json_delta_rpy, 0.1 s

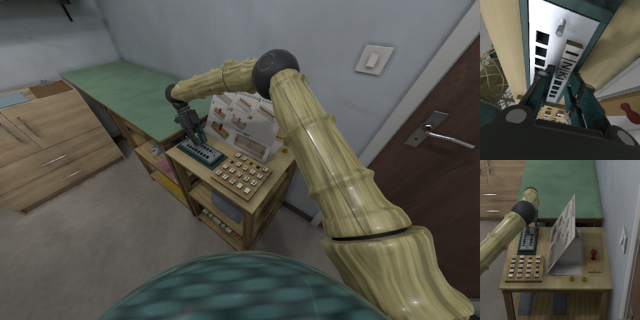R 784 143 54, -28 -31 -91, 74 -67 0, 29. Head -5 46. Camera 131 -7 563, 70 -6 -71, -8 -100 0

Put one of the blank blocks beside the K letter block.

{"arm": {"position": {"x": -0.1, "y": 0.0, "z": 5.1}, "grip": 0.32}}
